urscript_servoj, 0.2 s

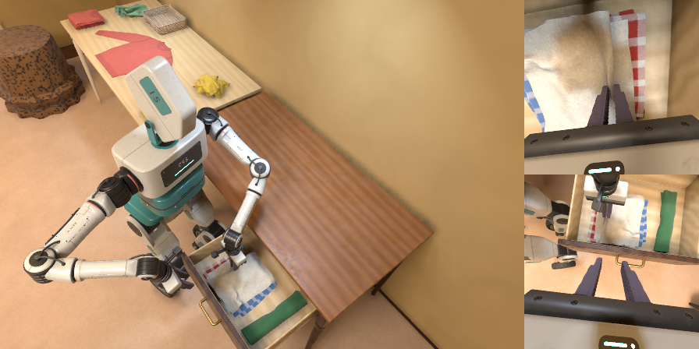R joints 107 81 -110 123 -76 68 -35, 380 -267 881, 10 36 -93, 96 -29 -1, 40. L joints 73 1 -113 75 -102 64 -26, 405 -32 630, 0 0 -100, -96 29 0, 11. Torso joints 302. Base. Camera 874 -540 2118, -36 53 -77, 80 59 3
servoj([1.8754, 1.4112, -1.9176, 2.1418, -1.3289, 1.1884, -0.6053]) # right
rq_move(175) # right
servoj([1.2694, 0.0179, -1.9780, 1.3161, -1.7827, 1.1094, -0.4510]) # left
rq_move(232) # left
set_torso([0.302])
set_base([0.000, 0.000, 0.0000])

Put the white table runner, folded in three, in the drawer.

servoj([1.2708, 0.0151, -1.9759, 1.3118, -1.7796, 1.1115, -0.4541]) # left
rq_move(238) # left
set_base([0.000, 0.000, -0.0003])
